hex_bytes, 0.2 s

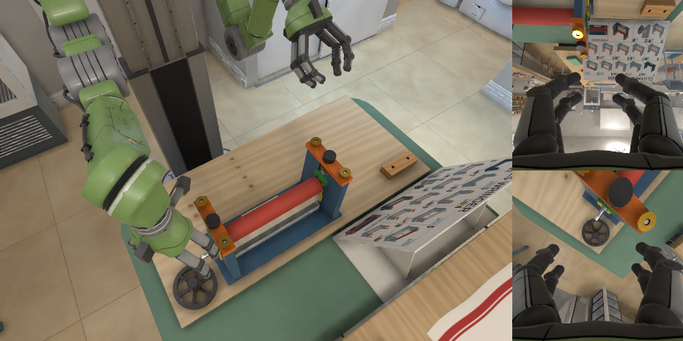R -159 556 188, 0 100 0, 94 0 -34, 112, tips 19 -64 147, 18 64 147, -18 64 147, -18 -64 146. L 141 433 527, 41 62 -67, 85 0 52, 50, tips 18 33 147, 18 -33 147, -18 -33 147, -18 33 147. Base. Camera 800, -2 83 55, 100 3 0

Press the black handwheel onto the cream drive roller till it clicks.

81180E7FC8057F98001C58008008008008008008008008008008008008038178038008008009A38008008008008008008008008008008008007FF7C5800
